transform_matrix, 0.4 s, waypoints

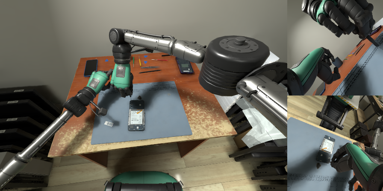R 481 61 845, 15 -12 -98, -97 19 -18, 0, tips 16 37 124, 21 50 122, 4 48 119, -9 33 67, -19 34 62. L 578 161 825, 73 -24 -63, -54 37 -76, 10, tips 17 -29 107, 18 -65 108, 7 -44 74, -10 -41 65, -21 -40 59. Base. Head 0 44. Camera 148 0 1258, 60 0 -80, 0 -100 0
right matrix: -0.210 -0.965 0.155 0.481 -0.974 0.193 -0.117 0.061 0.083 -0.175 -0.981 0.845; gripper: 0.000; thumb: 0.016 0.037 0.124; index: 0.021 0.050 0.122; middle: 0.004 0.048 0.119; ring: -0.009 0.033 0.067; little: -0.019 0.034 0.062
left matrix: -0.416 -0.535 0.735 0.578 -0.898 0.367 -0.242 0.161 -0.140 -0.761 -0.634 0.825; gripper: 0.010; thumb: 0.017 -0.029 0.107; index: 0.018 -0.065 0.108; middle: 0.007 -0.044 0.074; ring: -0.010 -0.041 0.065; little: -0.021 -0.040 0.059
base: 0.000 0.000 0.000
head: 0.003 0.766

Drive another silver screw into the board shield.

right matrix: -0.244 -0.958 0.150 0.481 -0.966 0.226 -0.122 0.061 0.083 -0.175 -0.981 0.846; thumb: 0.016 0.044 0.122; index: 0.020 0.047 0.121; middle: 0.005 0.046 0.118; ring: -0.009 0.032 0.068; little: -0.019 0.033 0.063
left matrix: -0.416 -0.537 0.734 0.578 -0.899 0.367 -0.241 0.161 -0.140 -0.760 -0.635 0.825
head: 0.004 0.766
